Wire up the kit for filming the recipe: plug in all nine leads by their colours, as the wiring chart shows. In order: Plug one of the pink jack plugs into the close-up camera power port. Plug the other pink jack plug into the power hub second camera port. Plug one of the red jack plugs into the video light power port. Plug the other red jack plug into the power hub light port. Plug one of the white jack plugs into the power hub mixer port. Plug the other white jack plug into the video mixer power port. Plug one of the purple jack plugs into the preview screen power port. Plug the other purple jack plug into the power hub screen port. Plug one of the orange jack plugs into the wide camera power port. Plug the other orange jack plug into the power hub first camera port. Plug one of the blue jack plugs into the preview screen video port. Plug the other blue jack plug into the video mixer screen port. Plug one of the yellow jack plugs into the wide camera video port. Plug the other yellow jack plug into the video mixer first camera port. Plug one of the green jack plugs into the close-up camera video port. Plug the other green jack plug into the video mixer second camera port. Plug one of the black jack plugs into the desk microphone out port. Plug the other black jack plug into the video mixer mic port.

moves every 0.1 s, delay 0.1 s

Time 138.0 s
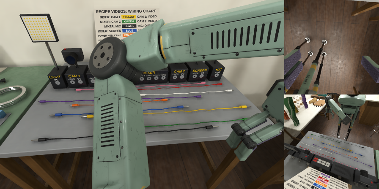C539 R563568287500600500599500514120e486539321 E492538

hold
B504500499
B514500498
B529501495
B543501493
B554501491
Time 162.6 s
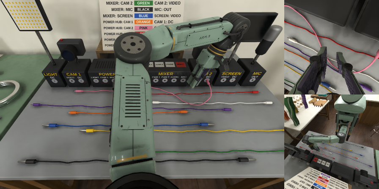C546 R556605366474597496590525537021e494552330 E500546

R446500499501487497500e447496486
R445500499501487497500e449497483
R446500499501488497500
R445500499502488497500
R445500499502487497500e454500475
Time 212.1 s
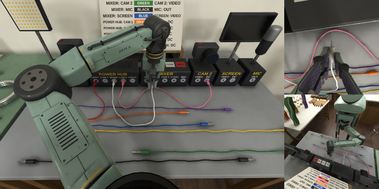C546 R509609368501600505600499493011e439564309 E500546

R492510508500493501500
R497504503
hold
hold
R500500503
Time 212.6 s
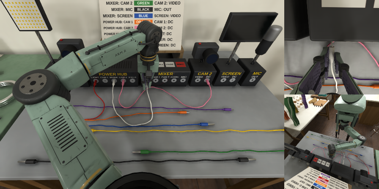C546 R506613371500600505600500502011e439565309 E500546

R500500506
R500500507e503497502
R500500507
R500499508
R500500509
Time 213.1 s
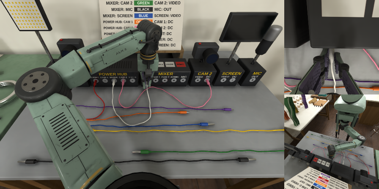C546 R506613374500600505600500501011e440564311 E500546

R500500511
R500500512
R500500511502500499500
hold
hold
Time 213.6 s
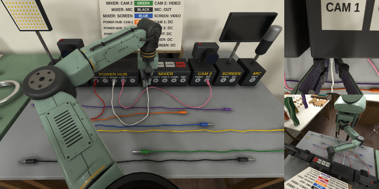C546 R506613377500600504600500501011e442565313 E500546

R500500502
R500500499
R500500498
hold
hold
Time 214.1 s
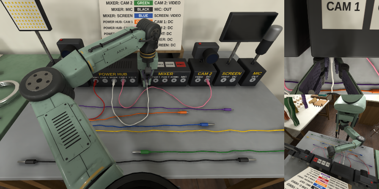C546 R506613376500600506600499501011e441565311 E500546

R500500499500500500510
hold
hold
hold
hold
